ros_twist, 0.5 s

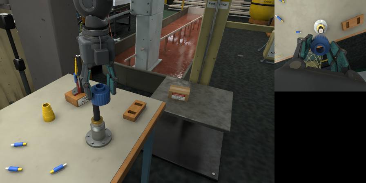R 745 -228 233, 1 0 -100, -31 -95 -1, 57. Camera 346 19 513, 60 -60 -53, -69 -72 4

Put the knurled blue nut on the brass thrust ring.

twist: {linear: {x: 0.031, y: -0.004, z: -0.006}, angular: {x: 0.00, y: 0.00, z: 0.00}}
gripper: {position: 0.048}
